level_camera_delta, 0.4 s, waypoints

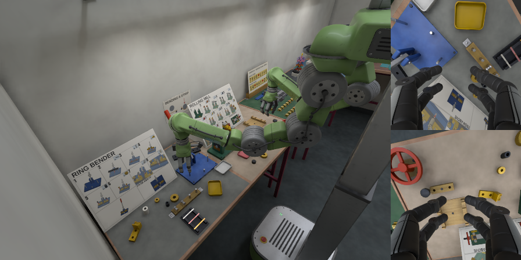R 432 686 1125, -1 100 -1, -81 -1 -58, 31, tips 18 -24 147, 18 23 147, -18 23 146, -18 -23 147. L -95 693 684, 0 100 1, 1 1 -100, 49, tips 19 33 147, 18 -32 146, -18 -32 146, -18 32 146. Base. Camera 841, -4 58 82, 100 7 0

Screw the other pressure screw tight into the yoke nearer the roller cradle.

R580557547501455500500t500500500i500500500m500500500r500499500 L500500500500500500501i500500500m500500500r500500500
